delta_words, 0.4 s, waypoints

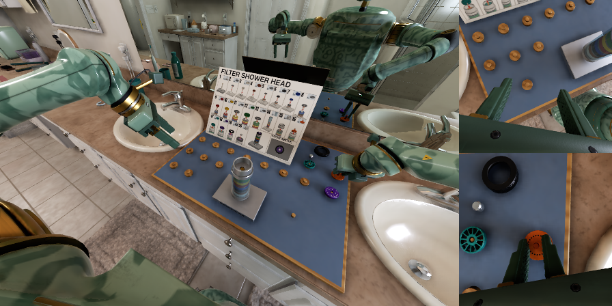R 402 446 347, 13 88 46, 96 0 -27, 18. L -168 285 352, 43 88 19, 41 -1 -91, 64. Base. Camera 492, 0 71 71, 100 0 0

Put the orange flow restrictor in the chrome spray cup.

R left 2 up 11 close 18
